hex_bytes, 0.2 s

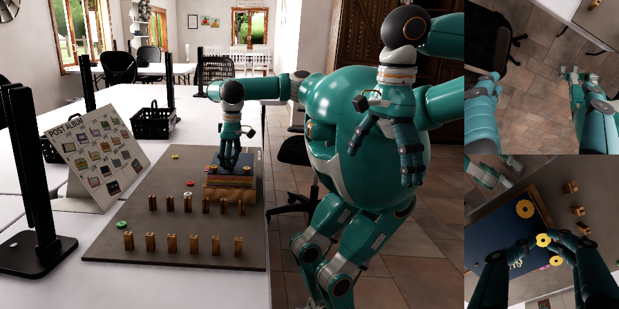R 1 396 956, -1 100 -2, -49 -2 -87, 15, tips 0 -16 145, 12 16 146, -12 16 146. L 282 222 555, 0 100 0, -35 0 94, 126, tips 0 75 145, 12 -74 147, -12 -74 147. Base. Camera 1275, 0 35 94, 100 -1 0

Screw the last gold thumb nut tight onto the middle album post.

80B8008068117E2D5EFFF8007F180880080E80280080E801800800800800800800000800800800800800800800800800800800800
